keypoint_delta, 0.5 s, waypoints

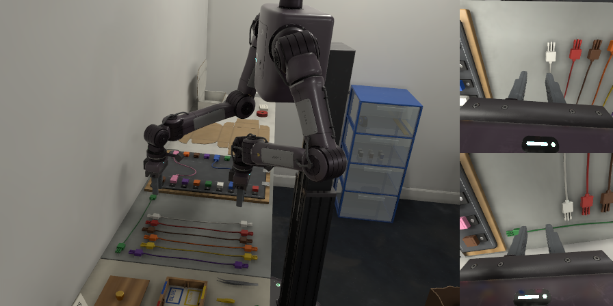R -218 773 1347, 0 100 1, -19 1 -98, 32. L 81 771 1289, 0 100 0, -18 0 -98, 32. Base. Camera 852, 2 42 91, 100 -6 0

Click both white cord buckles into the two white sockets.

R500500500501499500501499500 L501500500 B502519573
